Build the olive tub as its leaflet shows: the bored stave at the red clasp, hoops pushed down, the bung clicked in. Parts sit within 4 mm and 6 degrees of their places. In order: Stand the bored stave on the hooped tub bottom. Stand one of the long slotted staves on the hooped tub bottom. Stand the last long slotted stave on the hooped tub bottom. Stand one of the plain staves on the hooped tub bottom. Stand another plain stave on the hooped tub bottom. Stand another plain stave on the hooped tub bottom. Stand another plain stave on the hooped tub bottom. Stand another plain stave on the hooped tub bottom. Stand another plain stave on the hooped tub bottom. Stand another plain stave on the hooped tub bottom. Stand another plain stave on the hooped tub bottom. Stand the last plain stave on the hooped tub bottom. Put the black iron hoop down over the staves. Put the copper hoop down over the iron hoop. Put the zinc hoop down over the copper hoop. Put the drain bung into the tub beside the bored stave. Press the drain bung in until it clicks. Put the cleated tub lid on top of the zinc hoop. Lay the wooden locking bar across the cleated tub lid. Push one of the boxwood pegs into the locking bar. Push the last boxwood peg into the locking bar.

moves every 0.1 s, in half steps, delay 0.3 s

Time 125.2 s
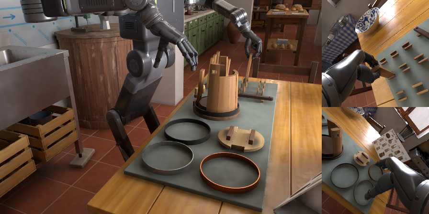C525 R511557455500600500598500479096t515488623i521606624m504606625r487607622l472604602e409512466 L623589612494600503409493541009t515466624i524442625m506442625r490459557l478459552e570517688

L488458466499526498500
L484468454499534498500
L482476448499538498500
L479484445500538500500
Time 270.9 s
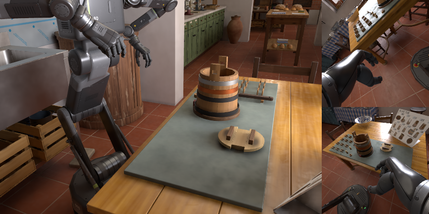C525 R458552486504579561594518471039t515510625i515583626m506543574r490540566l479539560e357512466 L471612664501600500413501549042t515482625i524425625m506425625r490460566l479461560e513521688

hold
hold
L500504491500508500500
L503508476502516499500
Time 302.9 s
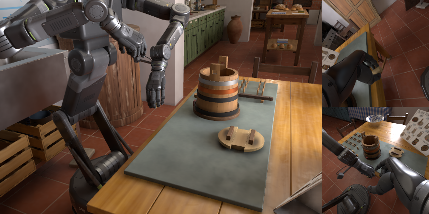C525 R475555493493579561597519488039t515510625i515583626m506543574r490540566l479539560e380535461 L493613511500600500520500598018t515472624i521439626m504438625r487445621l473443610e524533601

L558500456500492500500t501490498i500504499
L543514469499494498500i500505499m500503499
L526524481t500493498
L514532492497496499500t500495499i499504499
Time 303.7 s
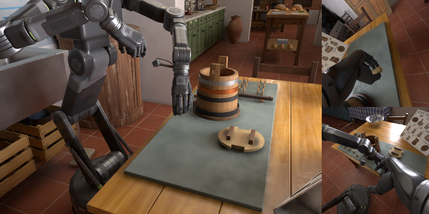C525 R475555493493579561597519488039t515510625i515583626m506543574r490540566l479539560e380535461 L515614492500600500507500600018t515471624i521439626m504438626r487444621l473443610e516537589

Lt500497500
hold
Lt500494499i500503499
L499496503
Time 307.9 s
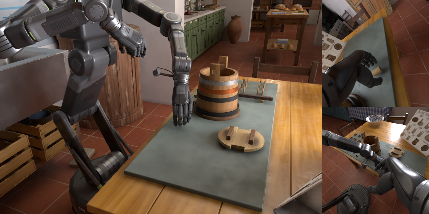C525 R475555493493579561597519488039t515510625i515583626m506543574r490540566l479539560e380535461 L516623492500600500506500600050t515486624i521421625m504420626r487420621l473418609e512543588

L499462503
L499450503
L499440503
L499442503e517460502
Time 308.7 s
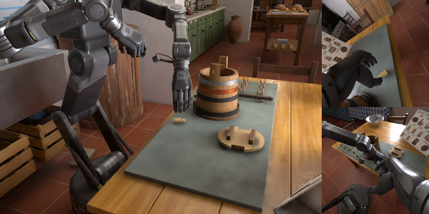C525 R475554493493579561597519488039t515510625i515583626m506543574r490540566l479539560e380535461 L516608492500600499506501600050t515486624i521421625m504420626r487420621l473418609e518533590

hold
Lt500501501i500499501
Lt500506501i501492501m500496500r500506499l500502500
Lt500516502i501486502m501487501r501525487l502516498
Lt500522499i502479499m501479500r502537468l506538483
Lt501520497i502481497m502478499r502532453l507541461
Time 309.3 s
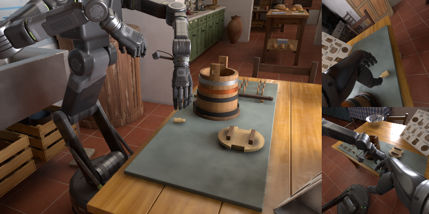C525 R475555493493579561597519488039t515510625i515583626m506543574r490540566l479539560e380535461 L516605492500600499506501600051t515486624i521420626m504420626r487421621l473418609e519531590

Li502488497r502514461l504526457
Lm501493499r501503477l500506470
hold
Lr500500496l501500497
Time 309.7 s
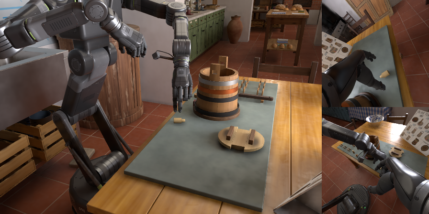C525 R475555493493579561597519488039t515510625i515583626m506543574r490540566l479539560e380535461 L516605492500600500506500600096t515509624i523397625m506398626r489460582l479461582e519531590

Ll501500497
Ll501500498
hold
Ll500500499
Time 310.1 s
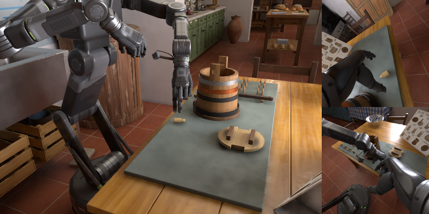C525 R475555493493579561597519488039t515510625i515583626m506543574r490540566l479539560e380535461 L516605492500600499506500600096t516512623i524394624m506394625r490460568l478461563e519531590

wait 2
B506499493
B518496479
B531492462
B542488449
L507506492503500501500 B549486440
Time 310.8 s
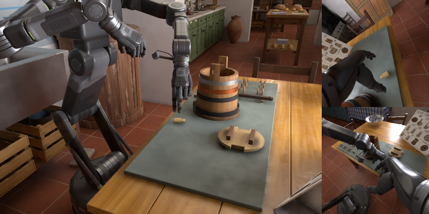C525 R474554492494579561597518486039t515510625i515583626m506543574r490540566l479539560e380535461 L515605491501600499508501600096t516512623i524394624m506394625r490460566l479461560e520531589

B553485436
B550485438
R497496506500500500500 B545487444
B536490455
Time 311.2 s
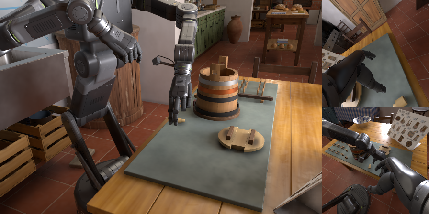C525 R472555470503579561594519472039t515510625i515583626m506543574r490540566l479539560e374535455 L512605463500600500523500597096t516512623i524394624m506394625r490460566l479461560e529531563

B525493469
B511497486
L500494509
hold
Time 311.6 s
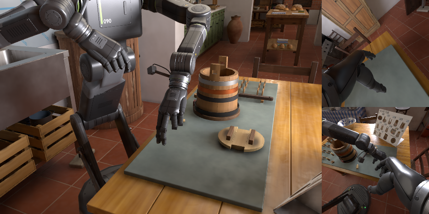C525 R466555449512579561589519458039t515510625i515583626m506543574r490540566l479539560e365534449 L504606436500600500537500593096t516512623i524394624m506394625r490460566l479461560e537531531

hold
hold
hold
hold
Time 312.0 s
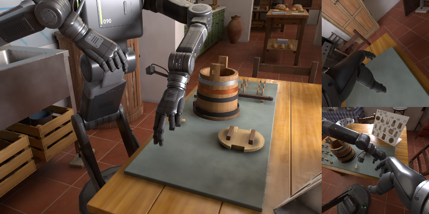C525 R465554450513579560588518457039t515510625i515583626m506543574r490540566l479539560e364534449 L503605435500600500538500592096t516512623i524394624m506394625r490460566l479461560e539530526

hold
hold
hold
L499498503
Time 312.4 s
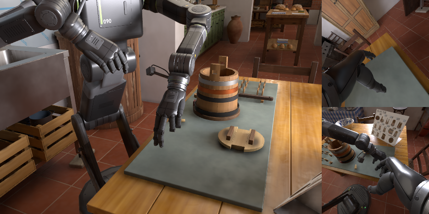C525 R465555448513579560588519457039t515510625i515583626m506543574r490540566l479539560e365535449 L503605434500600500538500592096t516512623i524394624m506394625r490460566l479461560e538531526

hold
hold
hold
hold
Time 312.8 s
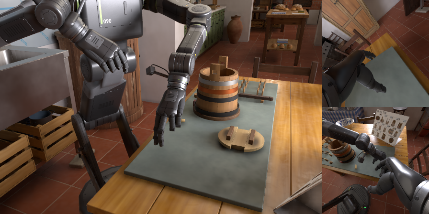C525 R465554449513579560588519457039t515510625i515583626m506543574r490540566l479539560e364535449 L503605435500600500538500592096t516512623i524394624m506394625r490460566l479461560e538531526

hold
hold
hold
R501498502
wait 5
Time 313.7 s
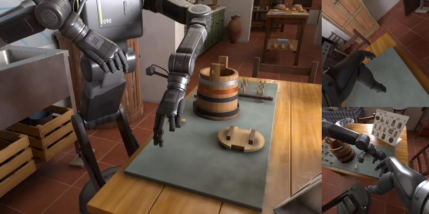C525 R465555448513579560588519457039t515510625i515583626m506543574r490540566l479539560e365535449 L503605434500600500538500592096t516512623i524394624m506394625r490460566l479461560e538531526

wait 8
L500498504t500498501i500502501m500501500
L500496509502506499500t499487502i500511502m500507500
L502496515502514499500t500482501i500516501m500512500
L502494524503524498500t500485501m500512500
L501494531505532497500t500489500i500510499m500512500
L501494534505536497500t500489500i500511500m500512500
L502496536505538497500t500487500i500513500m500512500
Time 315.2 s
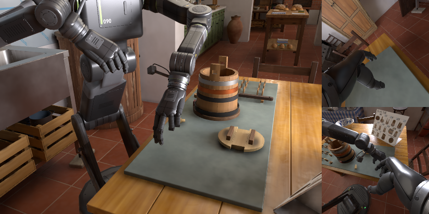C525 R465555448513579560588519457039t515510625i515583626m506543574r490540566l479539560e365535449 L503605436501600501544499590078t515498624i524407626m506403625r490460566l479461560e538531526

L504496537507538496500t500490500i500511500m500512500
L504496537508538498500t500497500i500505500m500510500
L505496534508538498500t500498500i500503500m500505500
L505496534507538496500t500501500m500500499e497498499
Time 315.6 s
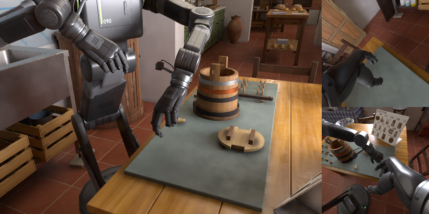C525 R465555448513579560588519457039t515510625i515583626m506543574r490540566l479539560e365535449 L504605443504600504566494575051t515485624i524421625m506417625r490460566l479461560e540533529

L503494535507538496500t500494499i499504499m500501499r500500499l500499498e496492493
L503494535506538499500t499500500i499500500m500501500r500501500l500499500
L505496534506538499500t500495499i500502500m500503500r500500499l500500499
L508496535507536496500t500501500i500499501m500500501r500500501l500500501
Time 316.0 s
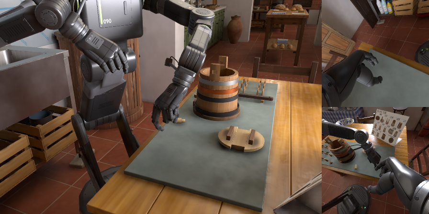C525 R465555448513579560588519457039t515510625i515583626m506543574r490540566l479539560e365535449 L505604450509599508583489554043t515482624i524425625m506424625r490460566l479461560e541534529

L505496534507538496500m500500501
L505496534508538498500i500499500
L504496532508536498500
L507496533508536498500
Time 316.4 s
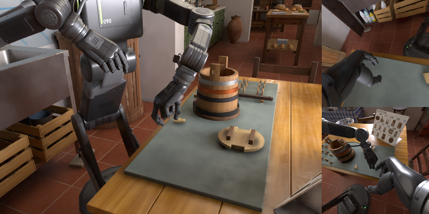C525 R465555448513579560588519457039t515510625i515583626m506543574r490540566l479539560e365535449 L506604456512599509593486533038t515479624i524427625m506426625r490460566l478461559e540533529

L507496533507538496500
L505496534507538496500e490490487
L504496532508536498500e490492490
L506496531508536498500e490492490
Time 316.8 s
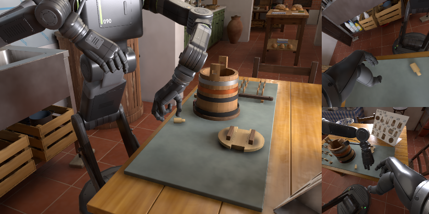C525 R465555448513579560588519457039t515510625i515583626m506543574r490540566l479539560e365535449 L507603463517598511598483502040t515480624i523426625m506425626r490460566l478461560e539533528

L506498531508538498500
L506498531508538498500
L506498531508536498500
L506496531507536496500
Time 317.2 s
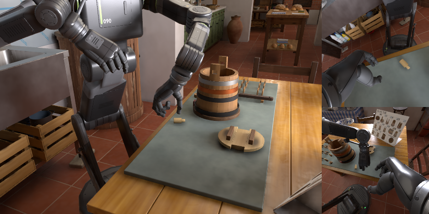C525 R465555448513579560588519457039t515510625i515583626m506543574r490540566l479539560e365535449 L508603469522597510595481475040t515480624i523426625m506425626r490460566l478461560e538532526

L505496529507538496500
L505498529510538497500
L507498528510536497500
L507498528508536498500e493494492
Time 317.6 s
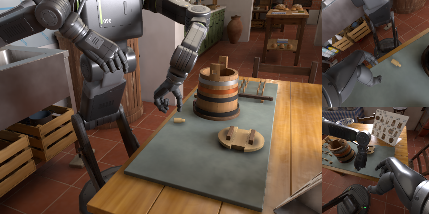C525 R465555448513579560588519457039t515510625i515583626m506543574r490540566l479539560e365535449 L510603475526596509584482449040t515480624i523426625m506425626r490460566l478461560e537531525

L507498528508536498500e495488491
L507500528508538498500
L507500528510538497500
L506500524510536497500
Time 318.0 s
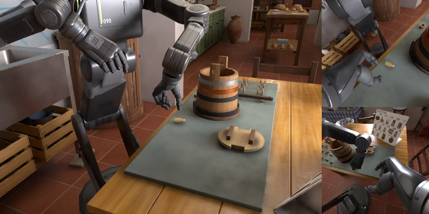C525 R465555448513579560588519457039t515510625i515583626m506543574r490540566l479539560e365535449 L511603480530595507567484428040t515480624i523426625m506425626r490460566l478461560e536530524

L505502525510536497500
L507504526508536498500
L507504526508536498500
L507506526510536497500
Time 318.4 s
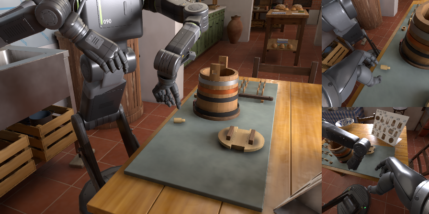C525 R465554448513579560588519457039t515510625i515583626m506543574r490540566l479539560e365535448 L512603485534594505545488411040t515480624i523426625m506425626r490460566l478461560e535529523

L506510524510538497500
L505516522510536497500
L505530522508536498500
L504542520508532498500e488534502
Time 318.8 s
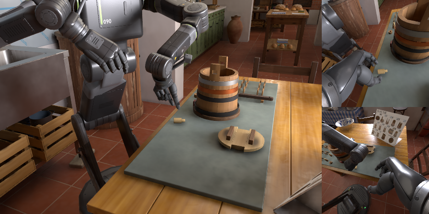C525 R465555448513579560588519457039t515510625i515583626m506543574r490540566l479539560e365535448 L514605490536593501520494402040t515480624i523426625m506425626r490460566l478461560e535529523

L502548512506522499500e487548510
L501544506e485550510
L500528504e490532508
hold
